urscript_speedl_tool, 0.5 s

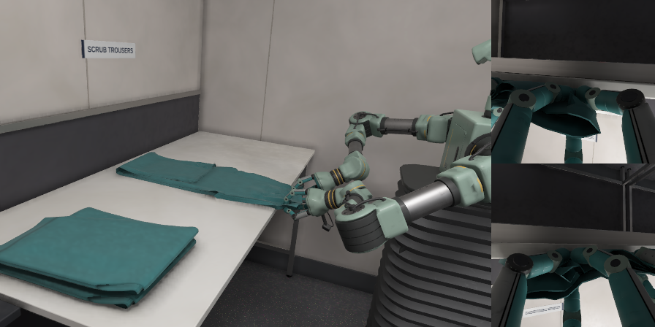R 218 495 1203, -87 50 -1, -24 -43 -87, 4, tips 0 -13 145, 8 1 145, -9 3 146. L 181 495 1101, -76 43 48, -23 51 -83, 4, tips 0 12 142, 9 -2 141, -8 -4 141. Base. Camera 1299, 3 31 95, 100 -8 0

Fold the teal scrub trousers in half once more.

speedl(in_tool([0.000, 0.000, 0.000, 0.00, 0.00, 0.00]), a=5) # right
rq_move(185) # right
set_thumb([0.000, 0.000, 0.000]) # right
set_index([0.000, 0.000, 0.000]) # right
set_middle([0.000, 0.000, 0.000]) # right
speedl(in_tool([0.002, -0.004, -0.003, 0.01, 0.08, 0.15]), a=5) # left
rq_move(216) # left
set_thumb([0.000, -0.002, -0.001]) # left
set_index([-0.002, 0.001, -0.001]) # left
set_middle([0.002, 0.002, 0.000]) # left
set_base([0.000, 0.000, 0.000])
